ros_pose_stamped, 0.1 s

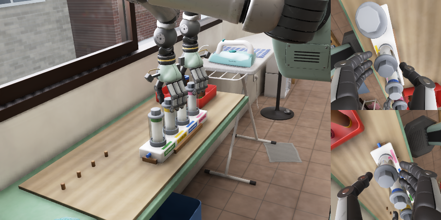R 488 -135 986, 0 0 -100, -93 36 0, 63, tips 0 -41 145, 23 39 147, 0 40 147, -23 39 147. L 490 44 987, 0 0 -100, 93 -36 0, 63, tips 0 41 145, 23 -40 146, 0 -40 147, -23 -38 146. Base. Camera -43 979 1424, 47 -79 -39, -87 -49 -6
right_pose: {position: {x: 0.4877, y: -0.1352, z: 0.9858}, orientation: {x: -0.565, y: 0.825, z: 0.001, w: 0.002}}
right_gripper: {position: 0.0630}
right_thumb: {thumb_x: 0.0000, thumb_y: -0.0407, thumb_z: 0.1452}
right_index: {index_x: 0.0230, index_y: 0.0394, index_z: 0.1466}
right_middle: {middle_x: 0.0000, middle_y: 0.0400, middle_z: 0.1471}
right_ring: {ring_x: -0.0230, ring_y: 0.0391, ring_z: 0.1467}
left_pose: {position: {x: 0.4897, y: 0.0443, z: 0.9872}, orientation: {x: 0.824, y: 0.566, z: 0.000, w: 0.001}}
left_gripper: {position: 0.0633}
left_thumb: {thumb_x: 0.0000, thumb_y: 0.0413, thumb_z: 0.1447}
left_index: {index_x: 0.0230, index_y: -0.0395, index_z: 0.1465}
left_middle: {middle_x: 0.0000, middle_y: -0.0397, middle_z: 0.1467}
left_ring: {ring_x: -0.0230, ring_y: -0.0384, ring_z: 0.1462}
base: {forward: 0.0000, left: 0.0000, turn_left: 0.000}

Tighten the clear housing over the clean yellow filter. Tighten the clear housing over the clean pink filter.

right_pose: {position: {x: 0.4874, y: -0.1356, z: 0.9850}, orientation: {x: -0.748, y: 0.664, z: 0.002, w: 0.001}}
right_gripper: {position: 0.0625}
right_thumb: {thumb_x: 0.0000, thumb_y: -0.0407, thumb_z: 0.1455}
right_index: {index_x: 0.0230, index_y: 0.0391, index_z: 0.1466}
right_middle: {middle_x: 0.0000, middle_y: 0.0396, middle_z: 0.1470}
right_ring: {ring_x: -0.0230, ring_y: 0.0390, ring_z: 0.1466}
left_pose: {position: {x: 0.4902, y: 0.0445, z: 0.9874}, orientation: {x: 0.663, y: 0.749, z: 0.000, w: 0.001}}
left_gripper: {position: 0.0624}
left_thumb: {thumb_x: 0.0000, thumb_y: 0.0407, thumb_z: 0.1447}
left_index: {index_x: 0.0230, index_y: -0.0392, index_z: 0.1465}
left_middle: {middle_x: 0.0000, middle_y: -0.0393, middle_z: 0.1467}
left_ring: {ring_x: -0.0230, ring_y: -0.0393, ring_z: 0.1461}
base: {forward: 0.0000, left: -0.0001, turn_left: 0.000}
